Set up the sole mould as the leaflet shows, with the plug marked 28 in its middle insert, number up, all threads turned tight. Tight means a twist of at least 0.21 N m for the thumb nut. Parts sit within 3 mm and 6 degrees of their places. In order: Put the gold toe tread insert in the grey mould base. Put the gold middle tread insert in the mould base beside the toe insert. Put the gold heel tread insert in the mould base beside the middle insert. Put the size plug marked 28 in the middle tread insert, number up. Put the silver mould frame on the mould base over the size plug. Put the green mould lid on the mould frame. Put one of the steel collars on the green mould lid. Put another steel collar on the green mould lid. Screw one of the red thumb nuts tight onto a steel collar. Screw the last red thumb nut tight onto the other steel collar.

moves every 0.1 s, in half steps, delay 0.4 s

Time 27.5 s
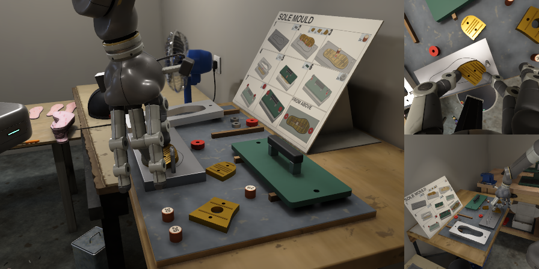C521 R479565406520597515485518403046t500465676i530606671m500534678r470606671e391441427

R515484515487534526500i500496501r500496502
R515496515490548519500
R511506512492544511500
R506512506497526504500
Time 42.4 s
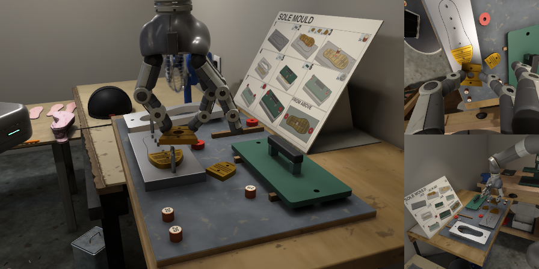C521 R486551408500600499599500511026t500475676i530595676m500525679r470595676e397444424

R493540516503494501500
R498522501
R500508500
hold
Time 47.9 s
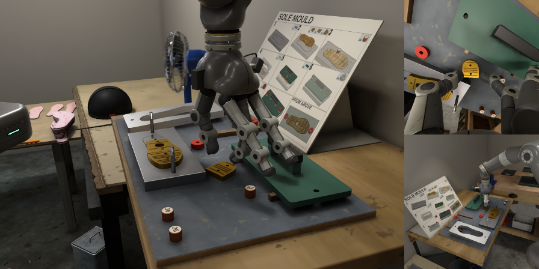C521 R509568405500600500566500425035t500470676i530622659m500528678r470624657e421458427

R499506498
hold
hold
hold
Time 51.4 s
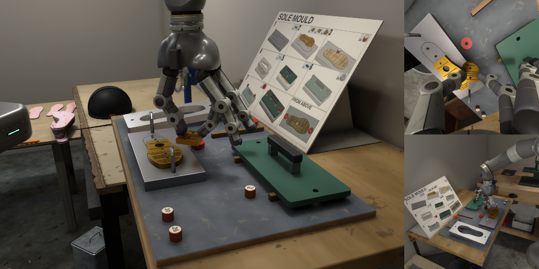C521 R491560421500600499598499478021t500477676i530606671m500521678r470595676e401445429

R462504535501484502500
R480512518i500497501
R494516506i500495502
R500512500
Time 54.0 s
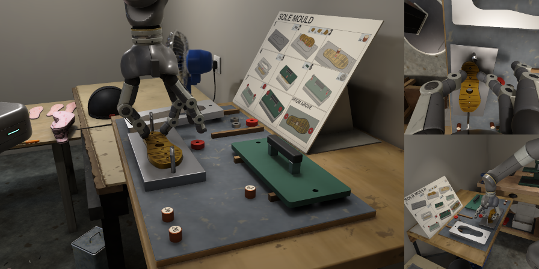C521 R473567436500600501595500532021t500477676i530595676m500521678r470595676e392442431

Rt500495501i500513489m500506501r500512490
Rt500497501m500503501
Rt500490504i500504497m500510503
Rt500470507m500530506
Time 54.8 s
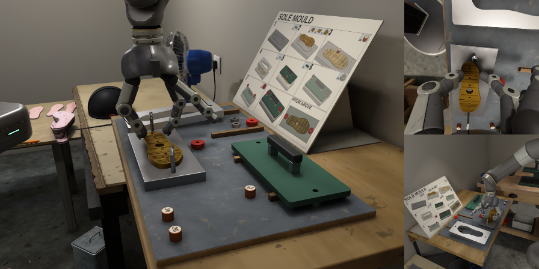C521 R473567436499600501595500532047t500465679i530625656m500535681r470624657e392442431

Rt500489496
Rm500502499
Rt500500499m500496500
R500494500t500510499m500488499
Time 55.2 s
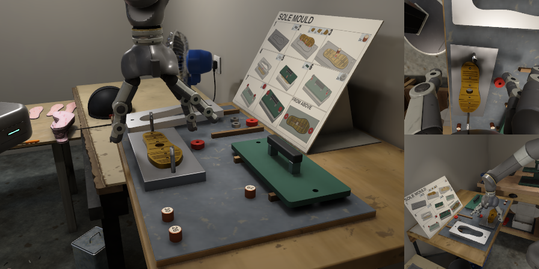C521 R473567436499600501595500532152t500413678i530625657m500589679r470624657e392442431

R501490497t500511499
R507490492t500510499m500490499
R514492483500502500500t500508500m500489500
R522494474500508500500t500507500m500488500
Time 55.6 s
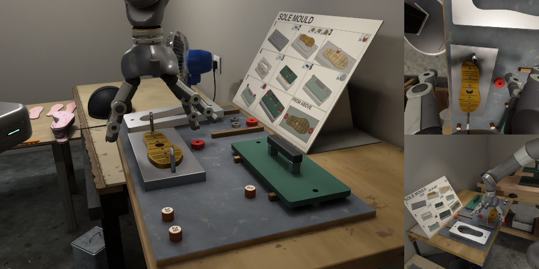C521 R473566436499600501595500532150t500412677i530625657m500585679r470624657e392442431

R529496466500516500500t500507500m500488500
R534496458500528500500t500507500m500488500
R535498456500534500500t500507500m500488500
R536498457497536499500t500507500m500488500
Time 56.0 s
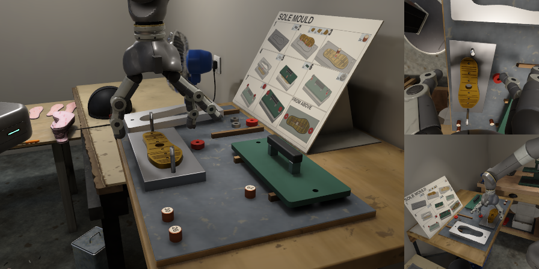C521 R476564433499600501596500530124t500424676i530625657m500571678r470624657e393442430

R536498457497538499500t500508499m500488500
R537500459499538498500t500509500m500488497
R536500457500538500500t500509500m500488492
R536500457500538500500t500510500m500488487
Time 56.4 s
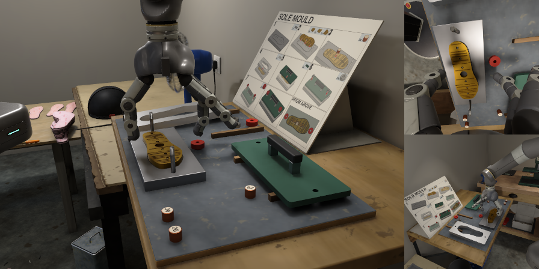C521 R484564423499600501600501506102t500431676i530625657m500557678r470624657e399445428

R536500457499538498500t500510500m500488485
R536498457499536498500t500510499m500489489
R535500456499536498500t500509498m500490495
R536500457499538498500t500512490m500491498
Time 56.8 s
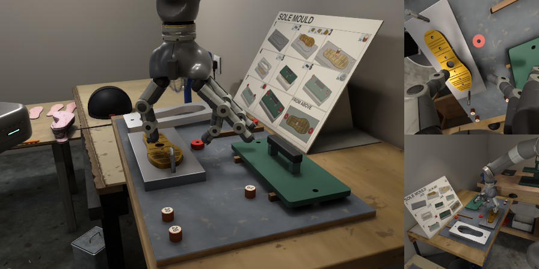C521 R492564414499600501597501476077t500440676i530625657m500541671r470624657e407448427

R536500457500538500500t500512486m500494499
R536500457500536500500t500512484m500495500
R535502456499538498500t500511489m500496500
R534502458499538498500t500509494
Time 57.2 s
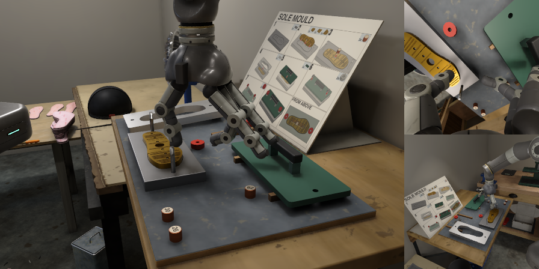C521 R500564405500600500586500449052t500452674i530625657m500528660r470624657e413452425

R536502457499536498500t500507499
R537504459500534500500t500506500m500499500
R535504460500532500500t500506501
R529506466499522498500t500503500m500498499
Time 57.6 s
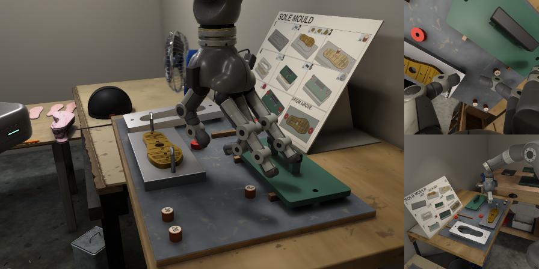C521 R508564395500600500568500426032t500467657i530625657m500523660r470624657e421458423

R524508469499512498500t500504499i500497502m500495498r500496504
R517508477499506498500t500499500i500500499m500499500r500501500
R513510486t500503499i500499501m500496499r500498502
R506510494500500500500t500502500i500502498m500503501r500501499
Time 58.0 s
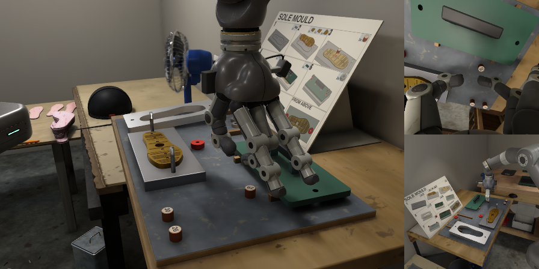C521 R516565387500600500549500413025t500473658i530625657m500522660r470624657e428464420

R501508497t500502500i500501499m500502501r500501498
R499504498m500503501r500504496
Rr500505496
Ri500503497r500503497
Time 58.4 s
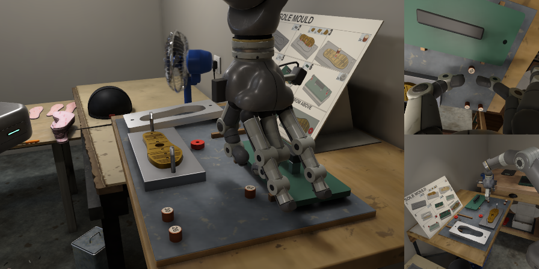C521 R519567383500600500547500412020t500475657i530625657m500519659r470621660e431468419

Ri500503497r500504496
R500502500i500503497r500501499
R501510502i500503497
R499520503i500503497
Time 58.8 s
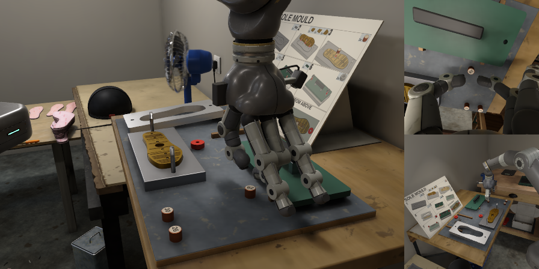C521 R518568383500600500547500412022t500476657i530619662m500521660r470623658e431468418

R498528501i500503497
R500530500
R499526498i500505496
R499518498i500506495
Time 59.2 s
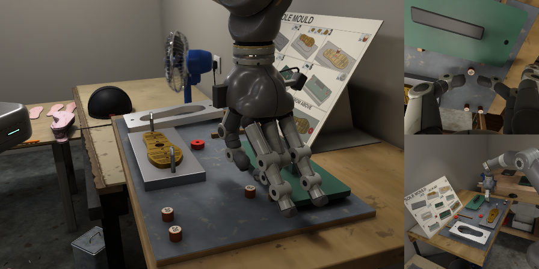C521 R519570383500600500547500412022t500476657i530617664m500521660r470625657e432468418

R500510500
R500506500i500505496
R500502500i500505496
Ri500505496
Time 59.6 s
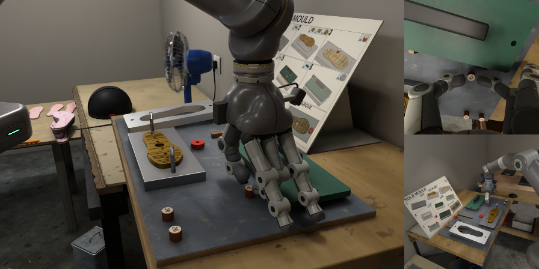C521 R518575383500600500547500412022t500476657i530618663m500521660r470625657e433470418

Ri500504497
hold
Rt500504500m500496500
Rt500505500m500495500
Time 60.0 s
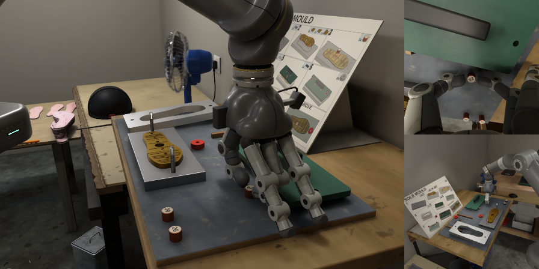C521 R518576383500600500547500412022t500476657i530622659m500521660r470625657e434470418

hold
Rt500504500m500495500
Rm500495500
Rt500498500m500499500
Rt500501498i500499500m500496497r500498502
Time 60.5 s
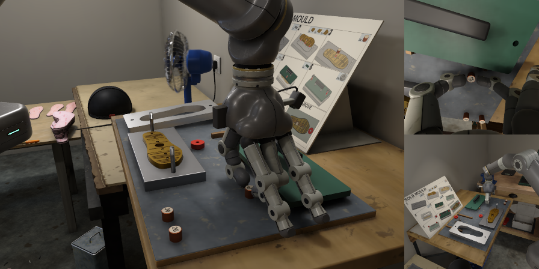C521 R518576383500600500547500412016t500479657i530624658m500518660r470625657e434470418

Ri500497502r500495505
Rt500503499i500497503m500495498r500494505
Ri500499501
Ri500501499r500497502
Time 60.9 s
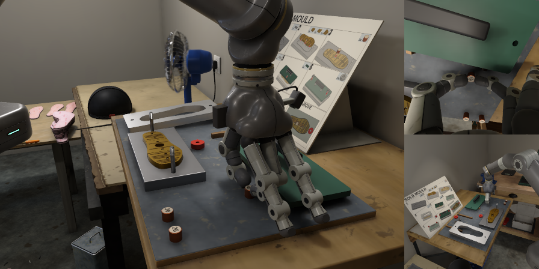C521 R518576383500600500547500412012t500480657i530623658m500515660r470624657e434470418

Rt500503499i500500499r500495503
Ri500499500r500494504
R500500500r500494504
R500486500
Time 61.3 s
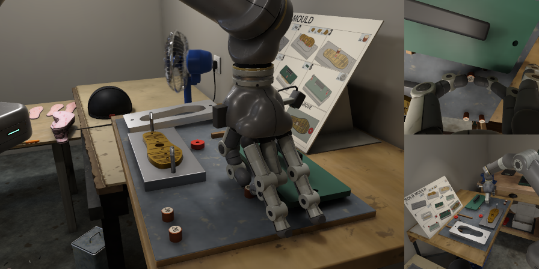C521 R518576383500600500547500412011t500480657i530618663m500514659r470618662e434470418

R498468501
R490448510500496500500t500504498i500504497m500494497r500497502
R476442522500490500500t500505498m500493497r500496503
R453458547500468500500i500503498m500492497r500495503
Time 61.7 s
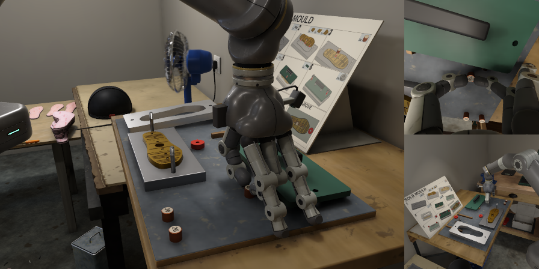C521 R518575383500600500547500412010t500481657i530611668m500514660r470612667e433470418

R432480567500446500500t500506498i500502498m500491496r500495503
R422494577498434501500t500507497i500501499m500490495r500495503
R420498578499432503500i500499500m500489494r500495503
R422500577501432502500t500508496i500495504m500488494r500495503
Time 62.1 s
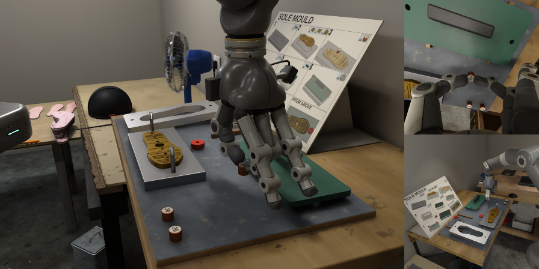C521 R513564388500600500557500418010t500481658i530612668m500514660r470608669e425462421

R421500576501432502500i500493505r500495503
R422500575501438502500t500509495i500492505m500487493r500495503
R428500569501446502500i500497502r500495502
R445502553501468502500i500499501r500496502
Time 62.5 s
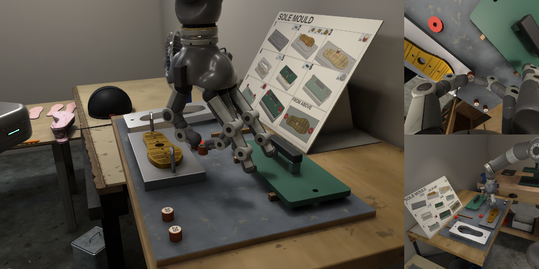C521 R495564406501600500590499457010t500481658i530612667m500514660r470603672e409449425

R461504537501488502500i500498501r500497501
R481512520i500499500r500498501
R495516507i500501499
R500512500i500499500
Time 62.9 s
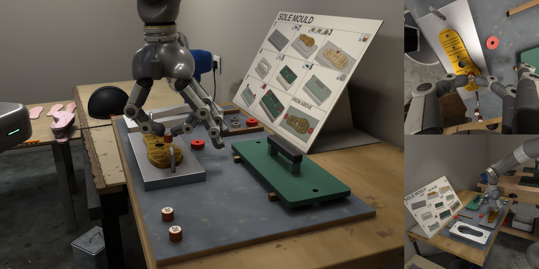C521 R480564420501600500600499494010t500481658i530606671m500514661r470597675e396443428

Ri500496502
hold
Ri500495502
R502502499t500511494i500497501m500483490r500502499
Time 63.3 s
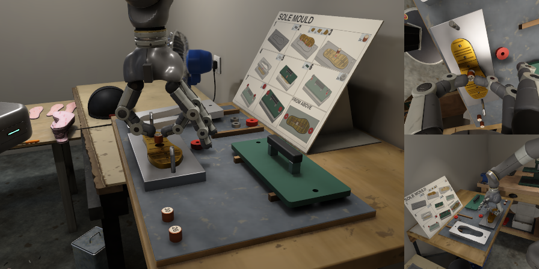C521 R478567423500600500600500495010t500481658i530605672m500514661r470595676e395443429

R502506499t500514492i500499500m500479487r500505498
R502510499t500515491i500504498m500478486r500507496
R500512500i500505497m500477486r500507496
R500512500t500516490i500505497m500476485r500505497
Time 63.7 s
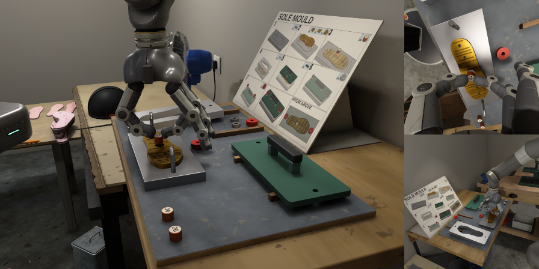C521 R478567423500600500600500495010t500481658i530599675m500514661r470595676e395443428

hold
R500506500
Rt500517490m500475484
Rt500517489i500500501m500474483
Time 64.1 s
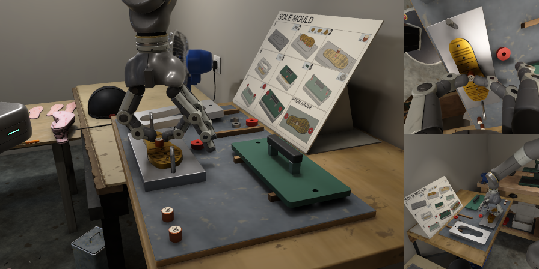C521 R478569423500600500600500495010t500481658i530603672m500514660r470602672e397443428

R500506500
R500512500t500518488i500498501m500473482
R500520500i500498501m500472481r500499501
R500526500
R500528500t500520488i500499501m500471481r500498501
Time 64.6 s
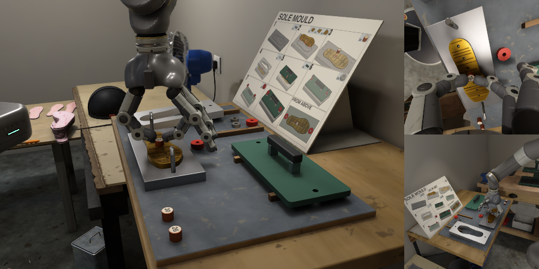C521 R478569423500600500600500495010t500481658i530605671m500514660r470603672e397443428

R500528500i500498501m500470480r500498501
R500530500499500503500
Rt500521488m500469479r500498501
Ri500498501
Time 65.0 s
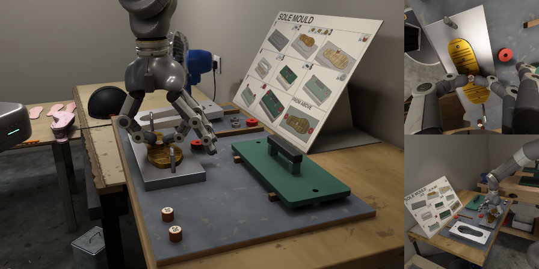C521 R478571423501600500600499495010t500481658i530603672m500514660r470603672e398444428

hold
Rt500522487i500498501m500467478r500498501
Rt500517491m500474485
R500520500t500506497i500500499m500490496r500499500
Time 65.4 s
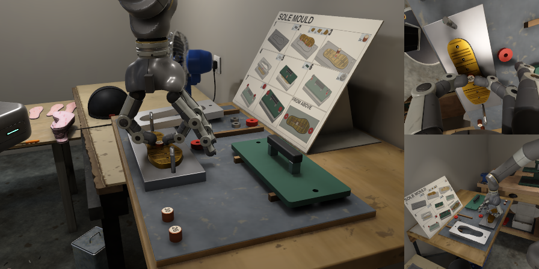C521 R478571423500600500600500495010t500481657i530600674m500515659r470600674e398444428

R499510498t500499500i500501499m500500501r500501500
R499504498t500498500m500502500
R499500498t500496500i500501500m500504500
R500496500
R500492500t500498500i500506497m500504500r500505497
R498480501i500514492r500514491
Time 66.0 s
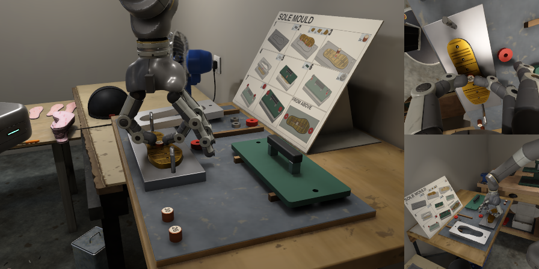C521 R478571423500600500600500495011t500480657i530599674m500514659r470600674e398444428

R500466500i500516490m500503501r500516490
R500458500t500500501i500516489r500516489
R500460500i500512491r500512491
R500470500i500508493r500508493
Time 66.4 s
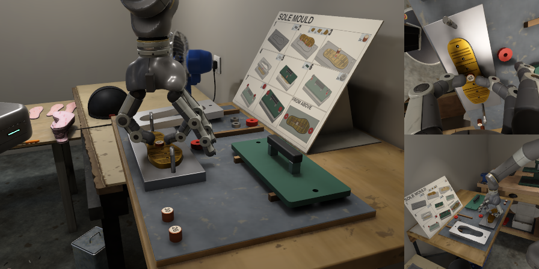C521 R478570423500600500600500495018t500477657i530603672m500518659r470602673e397443428

R500484500
Ri500503497r500503497
Ri500503497
R500500500i500503497
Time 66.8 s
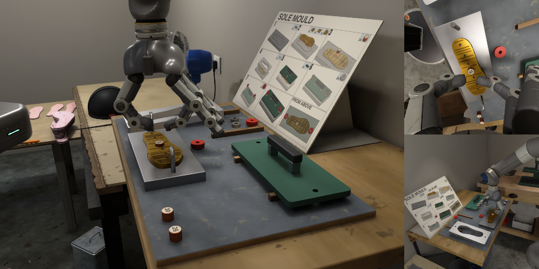C521 R478561423500600500600500495020t500477658i530622660m500520660r470621661e392442429

Ri500503497
Ri500505495
Rt500492508i500501499m500508507r500496504
Rt500474518i500490507m500530518r500485512
Rt500449521i500484511m500548520r500473518
Rt500442512i500479512m500555511r500473517
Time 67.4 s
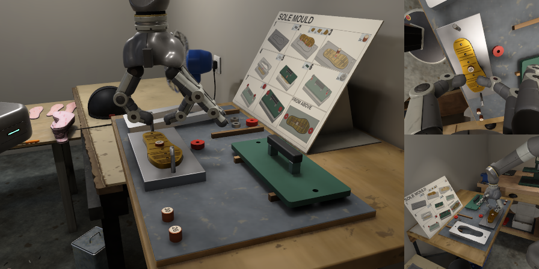C521 R478560423500600500600500495020t500477658i530619662m500520660r470624657e392442429

Rm500539502r500479511
Rt500473496m500520498
Rt500486496i500502498m500512498
hold
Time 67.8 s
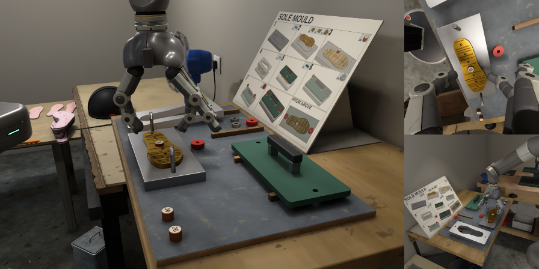C521 R478560423500600500600500495106t500435680i530600675m500565681r470602673e392442429

R500498500t500501499i500497498m500498499r500495500
R500492509t500511499i500489497m500489499r500487500
R499486523501504497500t500511500
R499488553501524497500t500510499i500495497m500490499r500489499
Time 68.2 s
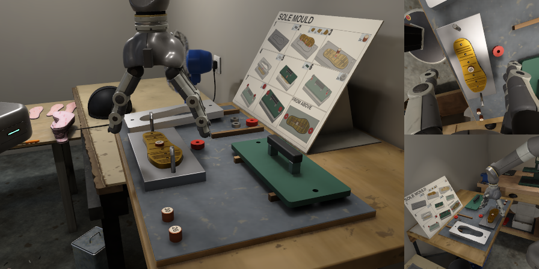C521 R478560423500600500600500495152t500408676i530589681m500589679r470591678e392442429

R500492580501544497500t500508500i500493499m500496500r500491500
R502496595503558496500t500507500i500496500m500495500r500495500
R501498598504566495500t500505500i500495500m500496500r500496500
R501498598504568495500t500500499i500497500
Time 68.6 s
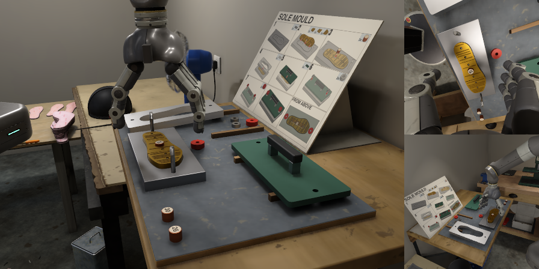C521 R478557429501600500599499487135t500419676i530578678m500577678r470578678e390441430

R503500601505570497500t500500499
R501504602504572500500t500498500i500500499
R500506600504570500500t500505501i500497501m500496501r500497501
R501512593504560498500t500502500i500499500m500499500r500500501
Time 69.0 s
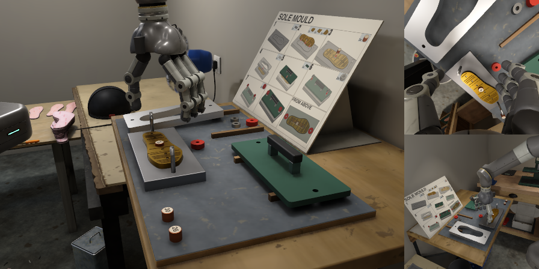C521 R478557450504600501582497443123t500425676i530573678m500572678r470571678e389441435

R501520581504548500500r500501500
R502524554504528500500
R502524524502510499500i500501500m500501500
R498516505
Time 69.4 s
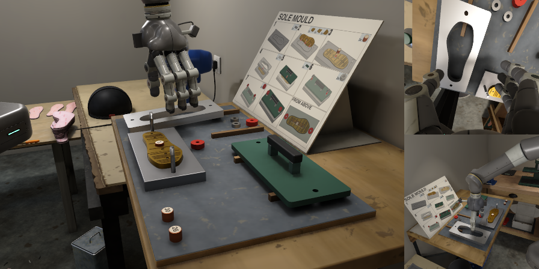C521 R478558472505600501543498410120t500427676i530570678m500570678r470570679e393443442

hold
hold
hold
R500508500
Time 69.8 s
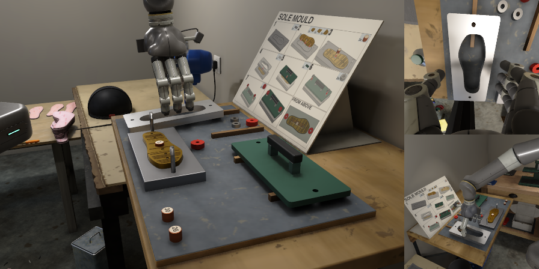C521 R479563480505600501531499405121t500427676i530571678m500571678r470571678e396444445

R502520499
R502528499
R500528500e509506511
R497524499
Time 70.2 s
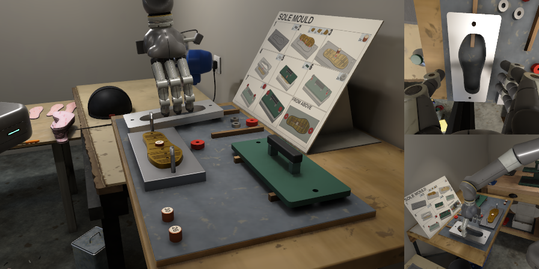C521 R479564479506600502531500405121t500427676i530571678m500571678r470572678e396445445

R498518501
R501512497
hold
R500500500
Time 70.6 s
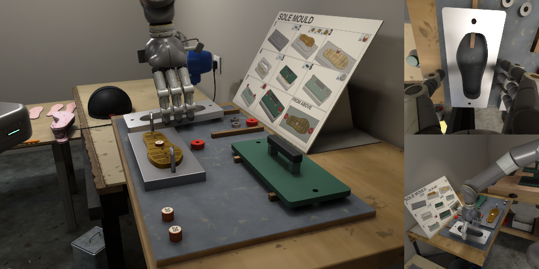C521 R479570479506600502531500405121t500427676i530571678m500571678r470572678e399446447

hold
R500500500
hold
Rt500504500i500496500m500496500r500496500
Rt500505500m500495500r500495500
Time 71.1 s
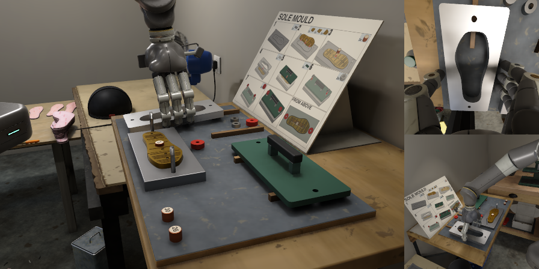C521 R479571479506600502531500405121t500427676i530571678m500571678r470571678e399446447

Rt500505500i500496500m500495500r500495500
Ri500495500m500495500r500495500
Rm500495500r500495500
Rt500502500i500495500m500495500r500495500
Rt500503500i500495500m500495500r500495500
Rt500501500i500495500m500499500r500495500
Ri500500499r500499500
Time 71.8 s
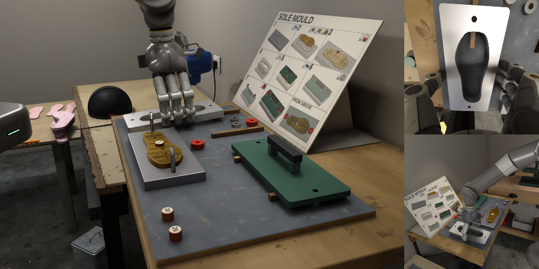C521 R479571479506600502531500405111t500431676i530566678m500565678r470566678e399446447

Rt500516501i500493501m500492501r500493501
Rt500533499i500485500m500483500r500485500
Rt500545495i500478500m500477499r500477499
Ri500478499m500477499
Rt500545494i500475499m500474499r500475499
hold
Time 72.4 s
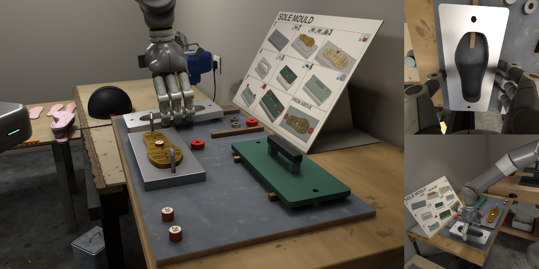C521 R479571479506600502531500405104t500434676i530562678m500561678r470561678e399446447

Rt500544494
hold
R500498500
R500484500
R500464496500504500500
R499440487501522502500
R497424474502540504500
R499430462502550504500
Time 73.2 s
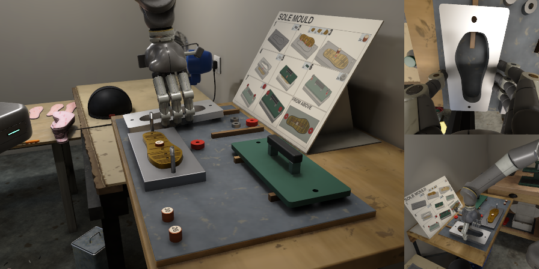C521 R479571479505600502531500405103t500435676i530561678m500561678r470561678e399446447

R499444448501554502500
R499460439499556503500
R499470436500556504500
R500480434500554504500
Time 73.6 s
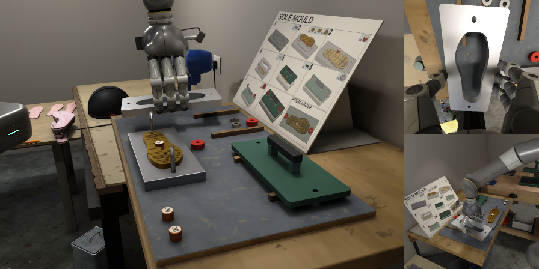C521 R478557474504600501505501400103t500435676i530561678m500561678r470561678e393443444

R499486432499554503500
R498490430501556502500
R497492429501556502500
R497494429499554503500
